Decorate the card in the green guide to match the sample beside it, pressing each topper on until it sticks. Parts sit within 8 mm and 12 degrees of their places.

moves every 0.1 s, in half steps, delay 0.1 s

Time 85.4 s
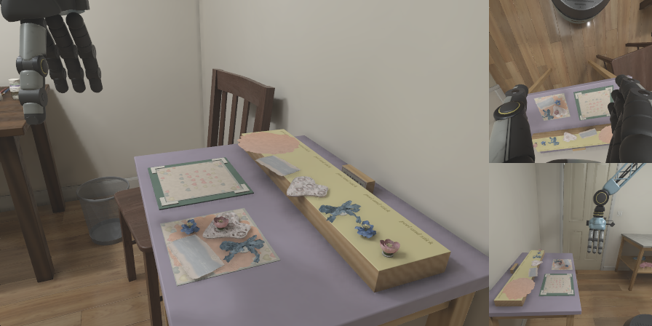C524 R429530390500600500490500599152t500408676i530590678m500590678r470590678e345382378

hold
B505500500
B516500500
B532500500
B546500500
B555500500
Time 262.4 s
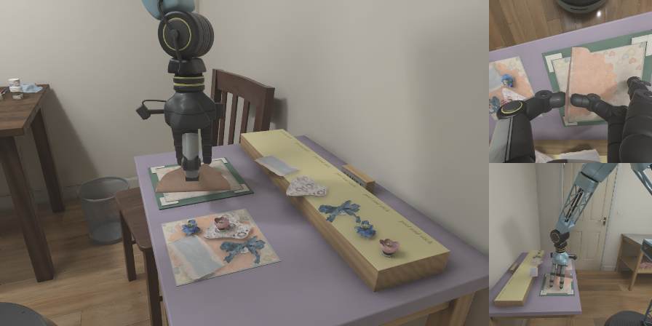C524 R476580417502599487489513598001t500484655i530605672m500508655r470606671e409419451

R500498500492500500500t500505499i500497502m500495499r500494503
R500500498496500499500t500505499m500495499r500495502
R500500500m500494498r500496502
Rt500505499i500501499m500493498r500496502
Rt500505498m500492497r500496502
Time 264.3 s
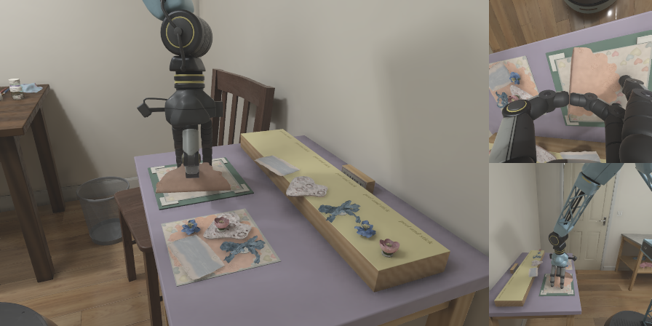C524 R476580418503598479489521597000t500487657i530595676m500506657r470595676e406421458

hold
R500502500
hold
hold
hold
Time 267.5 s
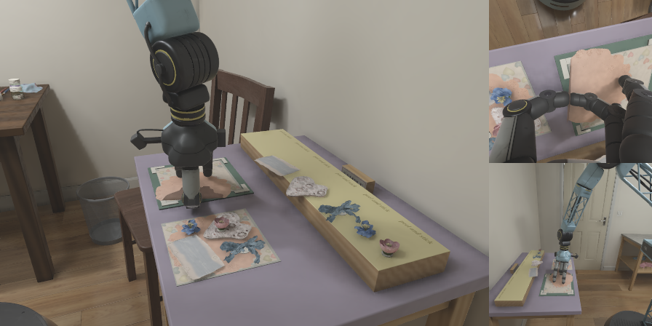C524 R477587408498599517489483598000t500488657i530595676m500506657r470595676e423419417

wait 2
R500500498
R501502496
R500502492
R500502492
hold
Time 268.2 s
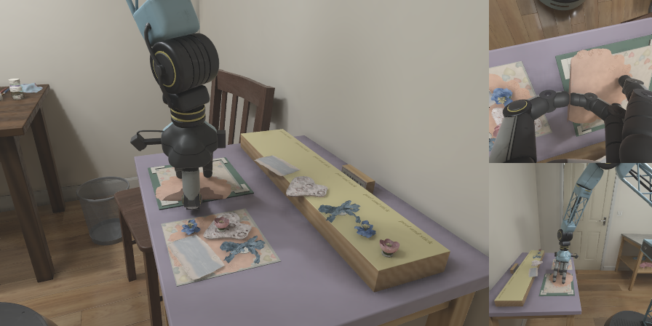C524 R477588407498599517489483598000t500488657i530595676m500506658r470595676e424419416

hold
R501500494
hold
hold
R500500492
R500498490
R502498489
R502498487
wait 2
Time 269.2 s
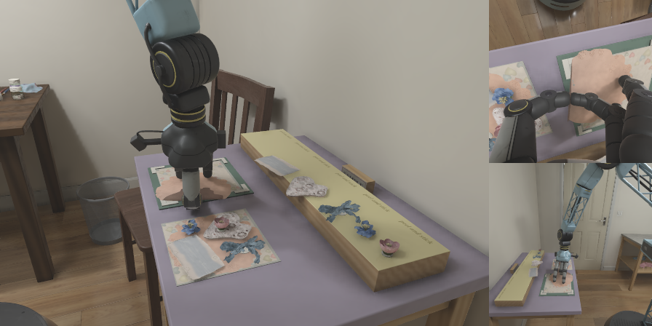C524 R477588407498599517489483598000t500489657i530595676m500508658r470595676e424419416

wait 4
R502500487t500510494m500479485
R501500485
hold
R501500485
hold
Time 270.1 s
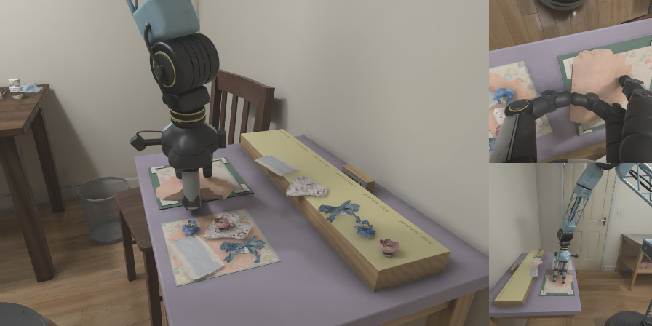C524 R477588407498599517489483598000t500490657i530595676m500509658r470595676e424419416

hold
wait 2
R501500485
R501500484
R503500483
R502500481
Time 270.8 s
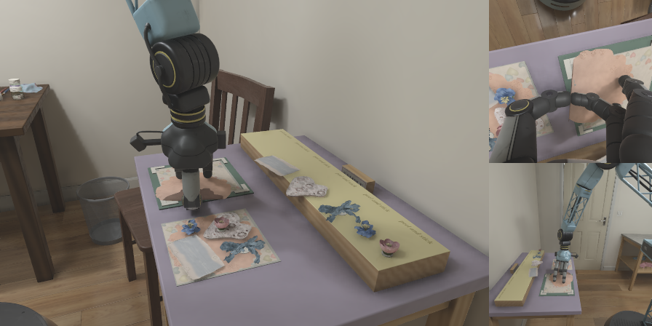C524 R477588406498598517489483598000t500490657i530595676m500509659r470595676e424419415

hold
Rt500510492m500478487
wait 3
Rt500511491m500475485
R502500481m500474484
R502498481498500500500
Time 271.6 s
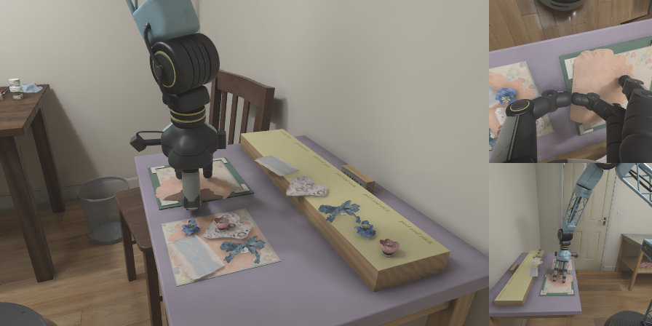C524 R477588406498598517489483598000t500491657i530595676m500510659r470595676e424419415

R502498479m500474483
R502500481498500498500
hold
R502500481t500511491
hold
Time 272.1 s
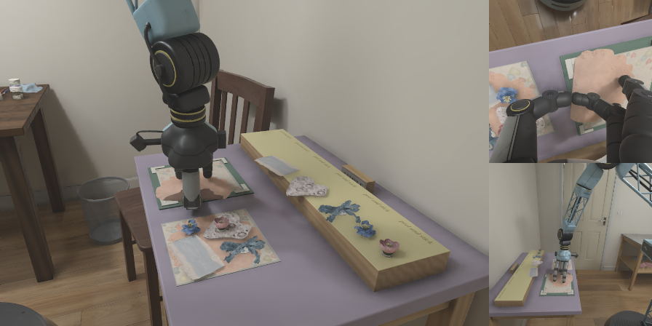C524 R477587406498599517489483598000t500492657i530595676m500511660r470595676e424419415

hold
R502500479
hold
R502500477
hold
R502500477
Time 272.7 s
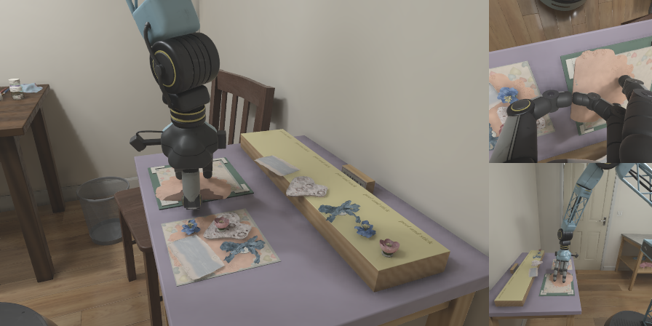C524 R477587405498599517489483598000t500493657i530595676m500512660r470595676e424419415

hold
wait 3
R502500487t500508492m500473483
R501500494t500507493m500475484
R500500500m500476485
R499498504t500507494m500477486
